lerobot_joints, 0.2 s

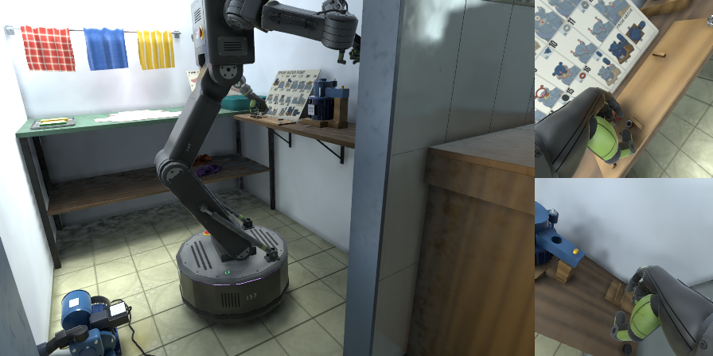R joints 63 50 -54 122 52 -89 52, 473 -183 1036, 0 0 -100, 99 13 0, 23, tips 17 21 106, 17 73 107, 6 44 74, -10 40 66, -21 39 60. L joints 20 91 -71 101 52 -3 27, 331 466 779, 0 1 -100, -97 25 0, 12, tips 18 -28 107, 18 -66 108, 7 -44 74, -10 -40 66, -21 -39 60. Torso joints 457. Base. Camera -329 -1296 1027, 35 88 -32, 93 -38 -3
{"right_j1.pos": 62.9, "right_j2.pos": 50.3, "right_j3.pos": -53.7, "right_j4.pos": 122.4, "right_j5.pos": 52.0, "right_j6.pos": -89.3, "right_j7.pos": 51.8, "right_grip.pos": 24, "right_thumb_x.pos": 16.8, "right_thumb_y.pos": 20.5, "right_thumb_z.pos": 106.2, "right_index_x.pos": 16.9, "right_index_y.pos": 73.2, "right_index_z.pos": 107.3, "right_middle_x.pos": 6.2, "right_middle_y.pos": 43.8, "right_middle_z.pos": 74.3, "right_ring_x.pos": -9.6, "right_ring_y.pos": 39.9, "right_ring_z.pos": 65.8, "right_little_x.pos": -20.8, "right_little_y.pos": 39.2, "right_little_z.pos": 59.9, "left_j1.pos": 19.9, "left_j2.pos": 90.7, "left_j3.pos": -71.2, "left_j4.pos": 101.0, "left_j5.pos": 51.9, "left_j6.pos": -3.3, "left_j7.pos": 26.9, "left_grip.pos": 13, "left_thumb_x.pos": 17.7, "left_thumb_y.pos": -27.9, "left_thumb_z.pos": 106.5, "left_index_x.pos": 17.5, "left_index_y.pos": -66.4, "left_index_z.pos": 107.9, "left_middle_x.pos": 6.5, "left_middle_y.pos": -44.0, "left_middle_z.pos": 73.8, "left_ring_x.pos": -10.0, "left_ring_y.pos": -40.0, "left_ring_z.pos": 65.9, "left_little_x.pos": -21.3, "left_little_y.pos": -38.9, "left_little_z.pos": 59.6, "t1.pos": 456.9, "forward.pos": 0.0, "left.pos": 0.0, "turn_left.pos": 0.0}

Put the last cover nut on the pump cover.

{"right_j1.pos": 62.9, "right_j2.pos": 50.3, "right_j3.pos": -53.7, "right_j4.pos": 122.4, "right_j5.pos": 52.0, "right_j6.pos": -89.3, "right_j7.pos": 51.8, "right_grip.pos": 25, "right_thumb_x.pos": 16.8, "right_thumb_y.pos": 20.5, "right_thumb_z.pos": 106.2, "right_index_x.pos": 16.6, "right_index_y.pos": 74.0, "right_index_z.pos": 107.6, "right_middle_x.pos": 6.2, "right_middle_y.pos": 43.9, "right_middle_z.pos": 74.4, "right_ring_x.pos": -9.7, "right_ring_y.pos": 39.9, "right_ring_z.pos": 65.6, "right_little_x.pos": -20.6, "right_little_y.pos": 39.2, "right_little_z.pos": 59.9, "left_j1.pos": 13.5, "left_j2.pos": 89.0, "left_j3.pos": -65.8, "left_j4.pos": 99.6, "left_j5.pos": 29.8, "left_j6.pos": -3.0, "left_j7.pos": 48.4, "left_grip.pos": 13, "left_thumb_x.pos": 17.8, "left_thumb_y.pos": -27.7, "left_thumb_z.pos": 106.5, "left_index_x.pos": 17.5, "left_index_y.pos": -66.5, "left_index_z.pos": 107.9, "left_middle_x.pos": 6.5, "left_middle_y.pos": -43.8, "left_middle_z.pos": 73.5, "left_ring_x.pos": -10.0, "left_ring_y.pos": -40.2, "left_ring_z.pos": 65.9, "left_little_x.pos": -20.9, "left_little_y.pos": -38.9, "left_little_z.pos": 59.4, "t1.pos": 456.9, "forward.pos": 0.0, "left.pos": 0.0, "turn_left.pos": 0.0}
